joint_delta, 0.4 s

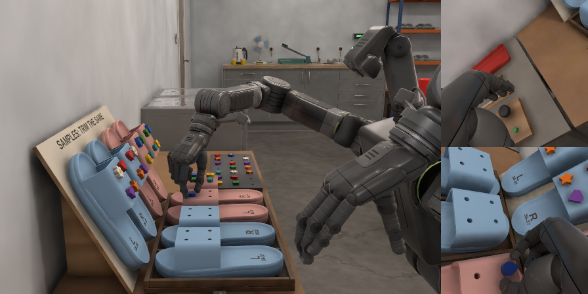R joints 131 37 -102 96 106 -54 6, 580 -72 86, 0 0 -100, 62 79 0, 16, tips 14 25 124, 15 69 126, 7 44 72, -10 40 65, -21 39 59. L joints 137 96 -67 122 99 -102 27, 359 419 185, 0 0 -100, -100 0 0, 96, tips 15 12 123, 21 -106 124, 4 -106 125, -13 -107 122, -28 -104 102. Torso joints 104. Base. Camera 530 908 432, -2 -97 -24, -100 2 0

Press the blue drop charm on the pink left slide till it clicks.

R509505509500509485497501t500500500i500499500m500500503r500500500l501500500 B500500500
